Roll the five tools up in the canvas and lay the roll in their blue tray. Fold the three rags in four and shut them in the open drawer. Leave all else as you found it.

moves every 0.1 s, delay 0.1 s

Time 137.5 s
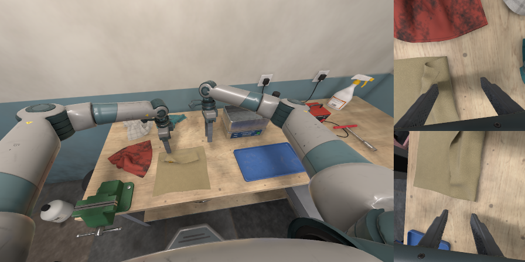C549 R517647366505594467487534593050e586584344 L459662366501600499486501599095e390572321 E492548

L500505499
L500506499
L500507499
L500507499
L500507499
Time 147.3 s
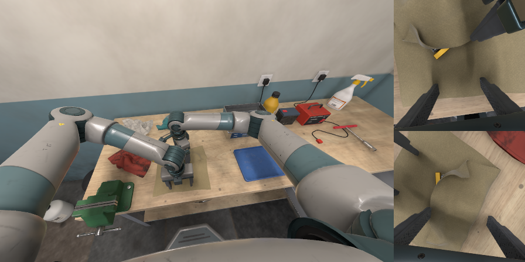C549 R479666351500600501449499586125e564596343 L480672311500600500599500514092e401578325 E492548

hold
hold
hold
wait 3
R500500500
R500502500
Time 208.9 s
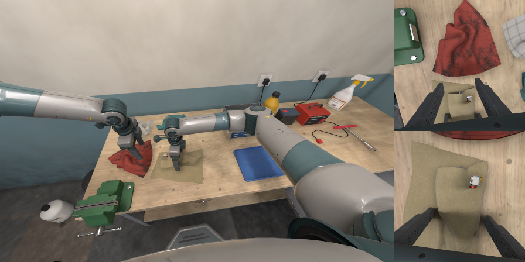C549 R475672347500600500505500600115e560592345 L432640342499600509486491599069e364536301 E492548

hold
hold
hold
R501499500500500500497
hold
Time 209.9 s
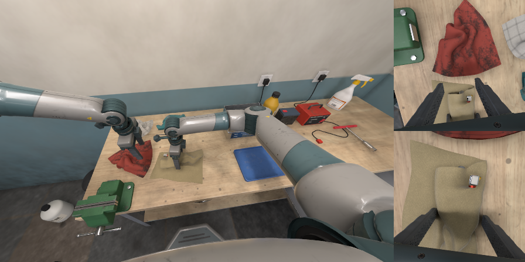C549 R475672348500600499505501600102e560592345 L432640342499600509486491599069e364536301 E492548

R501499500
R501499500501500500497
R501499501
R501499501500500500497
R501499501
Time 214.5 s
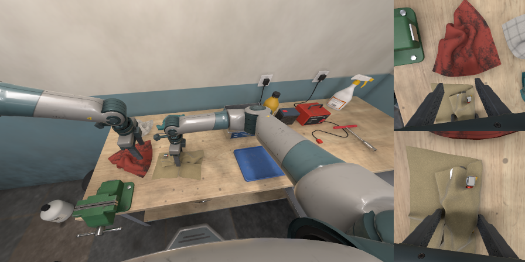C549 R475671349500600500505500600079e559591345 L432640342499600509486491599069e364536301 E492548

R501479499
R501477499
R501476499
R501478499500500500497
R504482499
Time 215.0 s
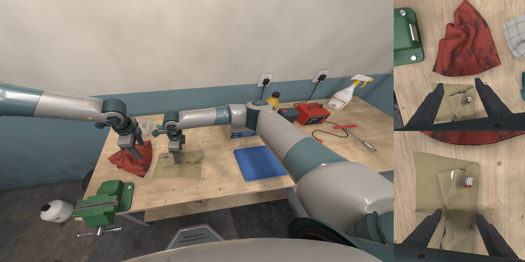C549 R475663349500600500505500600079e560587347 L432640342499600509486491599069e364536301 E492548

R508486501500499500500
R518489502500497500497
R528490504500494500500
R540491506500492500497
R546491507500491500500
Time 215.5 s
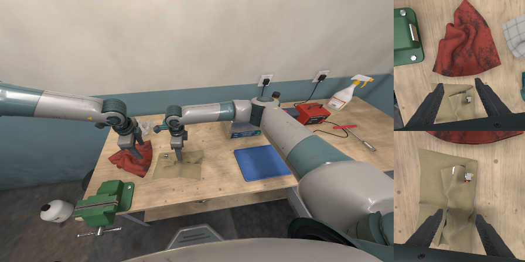C549 R480657350500600500502500600073e565583348 L432640342499600509486491599069e365536301 E492548

R549492508500491500497
R548493508500491500500
R542495507500492500497e539491494
R533496506499494500500e530491495
R521497503499496500497
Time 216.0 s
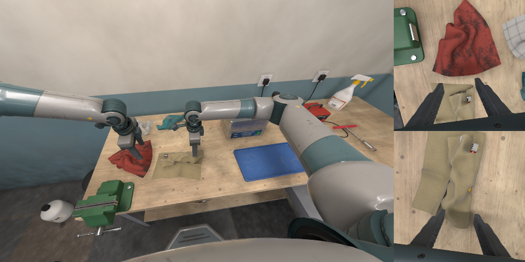C549 R498654353500600501489499599064e583580346 L432640342499600509486491599069e364536301 E492548

hold
L500499499
hold
hold
hold
R501500496501504500497 L502501497499504500500
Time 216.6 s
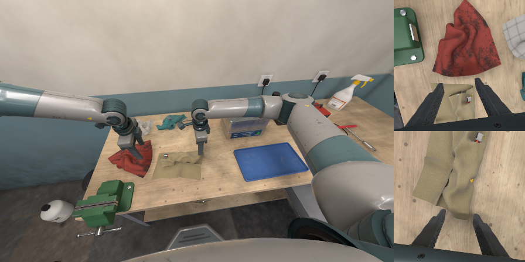C549 R504654354500600500486500599061e588578345 L432640342499600509486491599069e364536301 E492548

R500500493501509500500 L504503495499508501497
R500500490500513500500 L506505493498512501500
R500500488500516500500 L507506491498515501500
R500501486500518500500 L507507491498517500500
R500501485500520500500 L507508490498519500496
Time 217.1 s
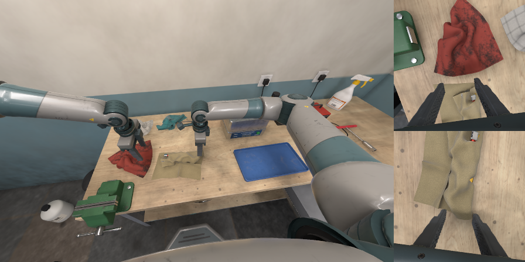C549 R503654352500600500498500600058e588579345 L433642340499600507497493600066e365536302 E492548

R500501484500521500497 L508509489497521501500
R500500484500522500500 L508510488497522501500e509503509
R500501483500523500500 L509510488497523501500
R500502483500524500500 L509510489498523501496
R499502483500524500500 L510510489498523500500
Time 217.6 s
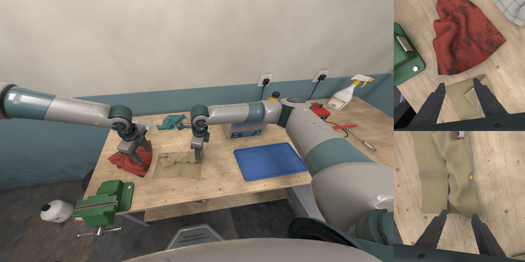C549 R503655346500600500528500596055e588582344 L436646336500600503527497596062e367538305 E492548

R499501483500524500500 L509510489498522500500
R499501483500523500500 L509510489498522500500
R499502483499522500496 L508510489498521501496
R499502484500521500500 L508510490499520501500e505510507
R499503486500520500500 L508509491499519501500e502517505
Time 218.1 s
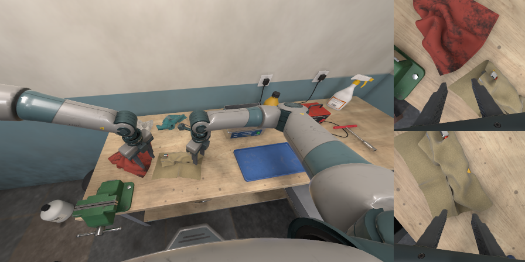C549 R503656339500600500559500581051e587587343 L440650332500600501556499583054e370540308 E492548

R499503485500520500500 L508509492500518500500
R498504485500520500500e497508498 L508510491500518500500
R498504485500521500500 L508510492500519500500
R498505485500522500500 L508510491500520500497
R498506485500522500500 L509509492500520500500
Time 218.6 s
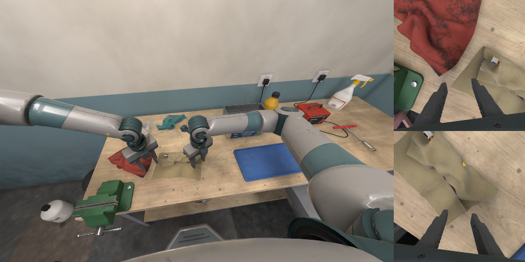C549 R502657334500600500580500560051e586591342 L443655329500600500577500564054e372546310 E492548

R498506485500523500497 L509509492500520500500
R497506485500522500500 L508509493500519500500
R497506486500522500500 L508509493500519500497
R497506487500521500500 L507509493500518500500
R497507488500520500500 L507509493500517500500
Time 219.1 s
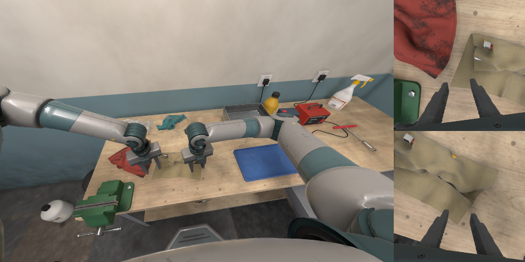C549 R501660328500600500595500531048e584597340 L446659326500600500592500540048e375548313 E492548

R498507489500519500500 L506509494500516500500e504509504
R498507491500517500500 L505508495500514500500e503510503
R499507492500514501500 L504508496500512500500e504510503
R499507494500512501500 L504508496500510500500e503507503
R499507495500510500500 L503508497501508500500e504506503
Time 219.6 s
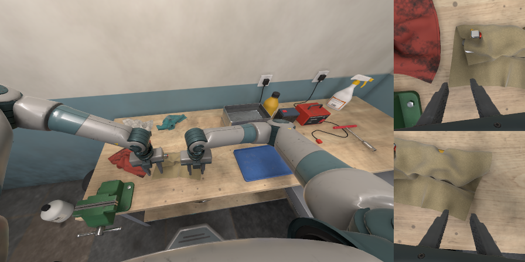C549 R499664324500600500600500505048e582603337 L448663324500600500598500518048e377552315 E492548

R499507497500508500500 L503507497501507500500
R499506498500506500500 L502506498500505500500
R500505498500505500500 L502505498500504500500e499510500
R500503498 Le497510498
hold
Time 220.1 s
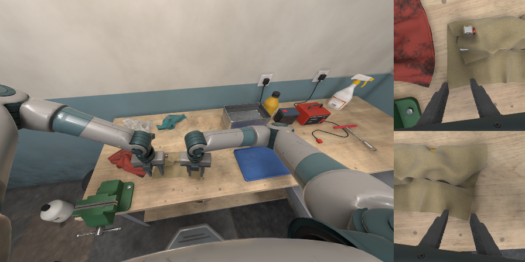C549 R499666323500600500600500493048e582606336 L449666323500600500600500509048e378553315 E492548

R500500499
hold
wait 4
R500499499 L499499499
hold
hold
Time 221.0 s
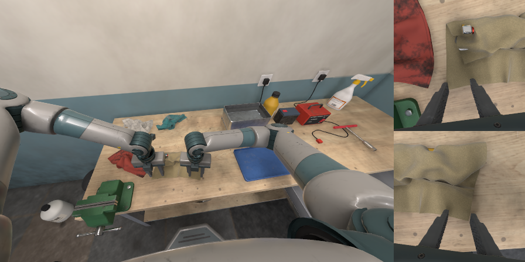C549 R499666323500600500600500492048e582607336 L449666323500600500600500508048e377555315 E492548

hold
hold
R500502498 L501502498
R499505498 L501505496
R498509497 L501509495
R498510496 L500510494
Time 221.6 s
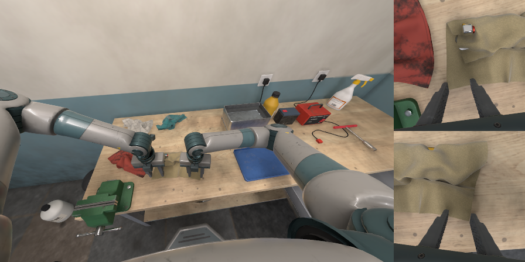C549 R498668322500600500600500492048e582607336 L449667323500600500600500508048e377556315 E492548

R498510496 L500510495
R499508496 L500508496
L501505497
R500502498
hold
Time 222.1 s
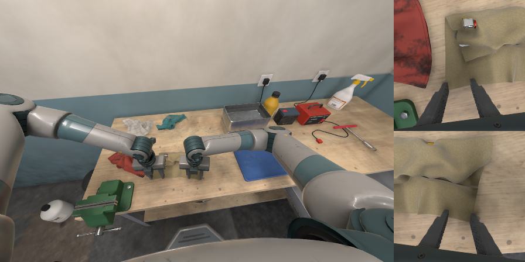C549 R498671321500600500600500492048e581609334 L449671321500600500600500508048e377559315 E492548

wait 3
R501501499 L500501499
R501502499 L500502499
R501503499 L500503499
R500503500 L500503499
R500503499500500500497 L500503499500500500497
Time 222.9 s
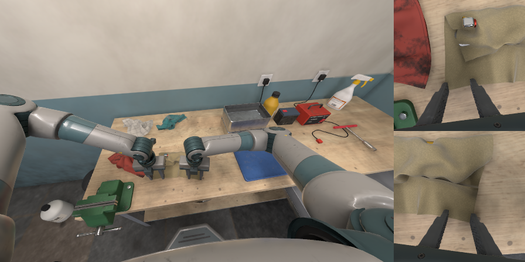C549 R498672321500600500600500492048e581610334 L449672321500600500600500508048e377560315 E492548

L500503499500500500496
hold
R500503499500500500491 L500502499500500500497
hold
R501502500500500500503
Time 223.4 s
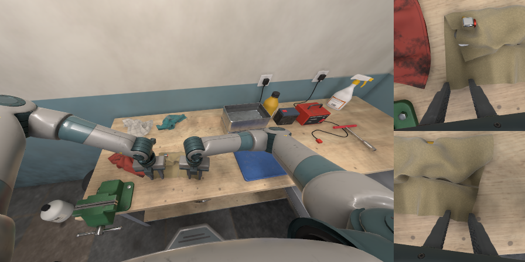C549 R497672322500600500600500492040e581610335 L449672322500600501600500508042e377560315 E492548

hold
R500502500500500500497 L501502499500500500495
hold
L501501499
hold
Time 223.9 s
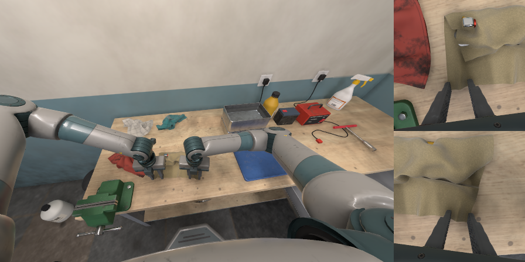C549 R497672322500600500600500492037e581610334 L449672322500600501600500508037e377560315 E492548

R500502499500500500497 L501502499500500500496
R500502499500500500497
hold
hold
R500502499500500500495 L501502499499500500495
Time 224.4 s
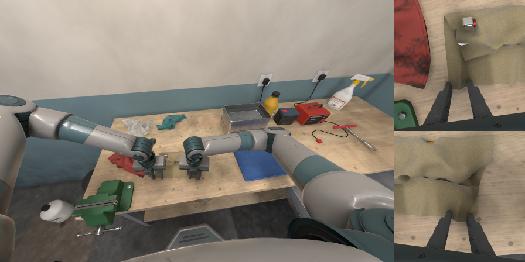C549 R497672322500600500600500492034e581610334 L449672322500600501600500508033e377560315 E492548

hold
hold
hold
R500503500500500500495 L501501499500500500496
L501502499
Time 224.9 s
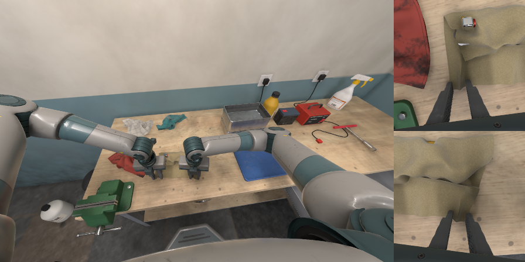C549 R497672322500600500600500492029e581610334 L449672322500600500600500508028e377560315 E492548

R500502500
hold
R500502500500500500497 L501502499500501500496
hold
L501502499
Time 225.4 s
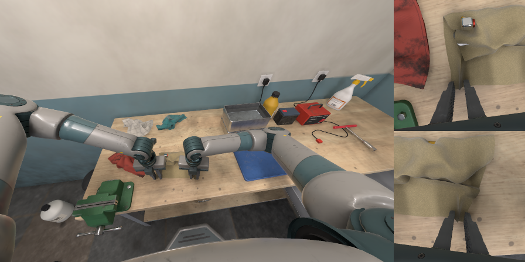C549 R497672322500600500600500492021e580610335 L450672322500600500600500508020e377560315 E492548

hold
R500503499500501500494 L501502499500500500495
hold
R501502499
hold
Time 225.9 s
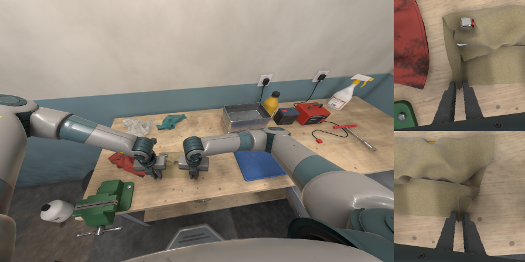C549 R497672322500600500600500492015e580610334 L450672322500600500600500507016e378561316 E492548

R501502499500500500497 L501502499500500500496
R500503499
hold
hold
R501502500500500500496 L501502499500500500497
L501502499500500500497
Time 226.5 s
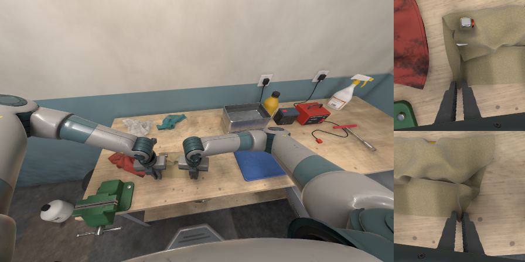C549 R497672322500600500600500492013e580610334 L450672322500600501600500507012e378561316 E492548

hold
R501503500500500499500
R501503500500500499497 L500502499500500501497
L501502499
R500499499500500500504 L500499499500500500504
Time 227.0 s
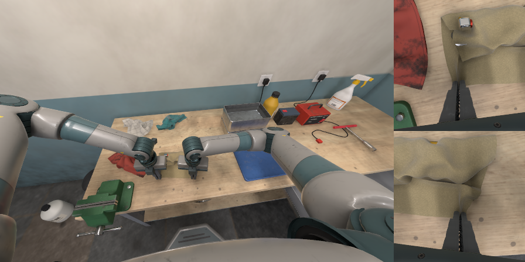C549 R496672322500600500600501492003e580610335 L451672322500600501600500507003e378561316 E492548

hold
hold
R501500499 L500500499
hold
R501500499500500500495 L500500499500500500495
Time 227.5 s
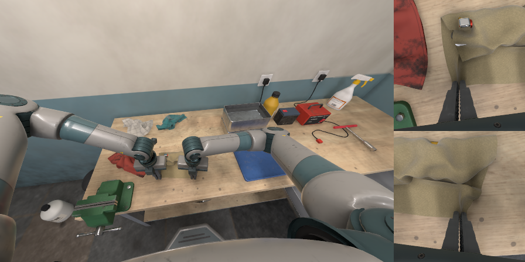C549 R496672322499600500600501492004e580610334 L451672321501600501600499507004e378561315 E492548

hold
hold
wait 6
R502496500 L500496500
R502493501 L500493500500500501500
R502489501 L500489501
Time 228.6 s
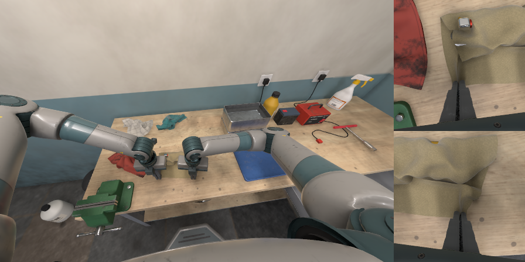C549 R496672322499600500600501492003e580610334 L451672321501600500600499507002e378561315 E492548

R502486501500500499500 L500486501
R502484501 L500484501
R502483501500499499500 L500483502
R502483502 L500483502
R502483502 L501483502
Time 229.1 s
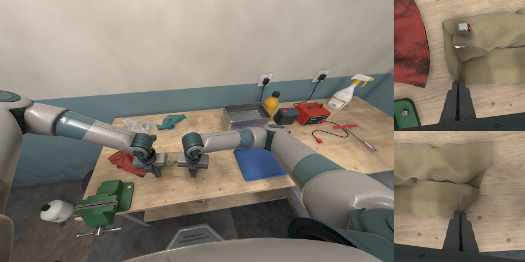C549 R496666322499600500600501493003e579608336 L451667322501600501600499507002e377557315 E492548

R502484503 L501484502
R502485503 L500485503
R501486504500499499500 L500485505500500501500
R501486505 L500485506
R501486507e500484508 L500485506
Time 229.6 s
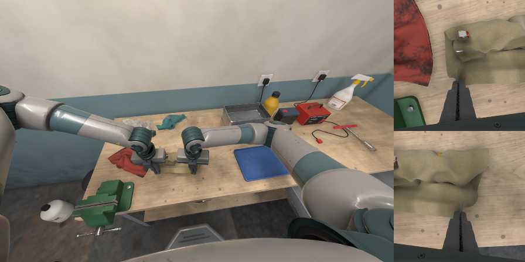C549 R496660324499600500600501494003e579604338 L451660324501600500600499507002e377552315 E492548

R502485507e501479510 L500485507
R502485508500499500500e502476511 L500485507
R502486508e502477510 L500486508e503487501
R501486508500499500500 L500486508
R502486508 L500486508500501501500
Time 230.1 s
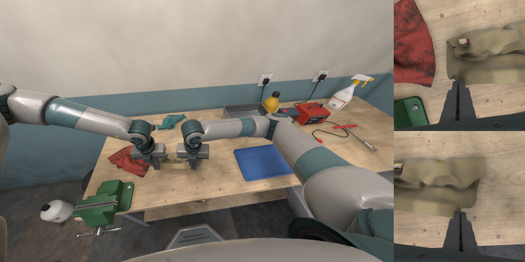C549 R496655327500600500600500495003e579596341 L451655327500600500600500507002e377548315 E492548

R502486508 L500486507
R502486507500499500500 L500486507
R501486506 L500486506
R501486506 L500486506
R501487505501499499500 L500486505
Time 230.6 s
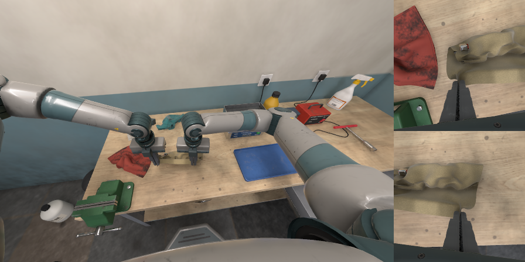C549 R496649331499600500600501496003e580592343 L451650331500600500600500506002e378543315 E492548

R501487504 L500485504
R501486504 L500485504
R501485504500499500500 L500485503500501500500
R501485504 L499485504
R501485503 L499485503
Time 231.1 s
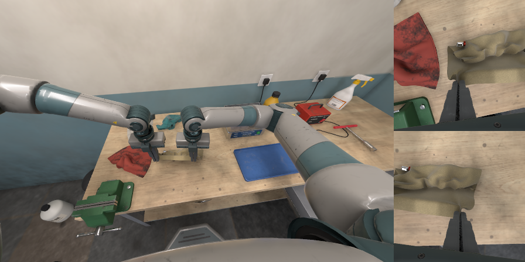C549 R496644333500600500600500497003e579588344 L451644333500600500600500505002e378540314 E492548

R501486503e500486504 L499485504
R501486503500499499500e500480506 L500485503
R501485503e501476507 L500485503
R501486503e501478506 L500485503
R501486503500499500500e501482504 L500485503
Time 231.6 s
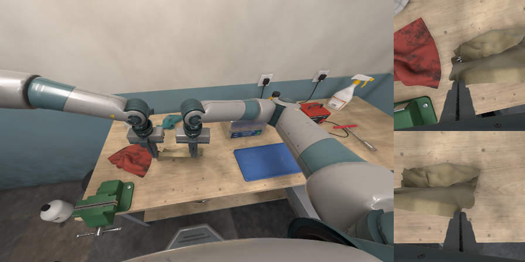C549 R496639335500600500600500499003e579582346 L451639334500600500600500505002e377537313 E492548

R502487503 L500486502
R502488502 L500487502
R501488501 L500488501
R501489501 L499489501500501501500
R501490501 L499490501
